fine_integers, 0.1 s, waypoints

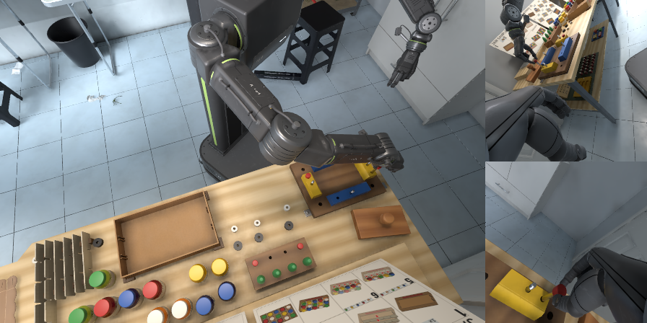R 602 8 70, 0 0 -100, 59 81 0, 7, tips 13 24 104, 13 49 105, 6 38 53, -8 36 47, -18 35 43. L 459 381 75, 0 1 -100, -25 97 1, 50, tips 13 -8 105, 20 -71 105, 5 -70 106, -8 -34 55, -18 -33 50. Base. Camera 497 -561 845, -29 33 -90, 76 65 -1
60216,846,6989,9728,29854,16,650,1287,2441,10400,1316,4933,10539,570,3769,5271,-829,3559,4749,-1826,3460,4272,45860,38115,7491,-4024,31114,100,5023,1254,-757,10494,1954,-7054,10539,516,-7025,10578,-818,-3403,5523,-1754,-3310,5011,0,0,0

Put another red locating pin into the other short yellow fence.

60167,840,6804,9731,29850,20,0,1366,3637,10049,1506,3678,10076,568,3769,5259,-847,3407,4909,-1770,3385,4326,45845,38040,7532,-4024,31114,106,5061,1260,-766,10496,1951,-7022,10538,513,-7000,10577,-819,-3402,5489,-1734,-3311,5026,0,0,1
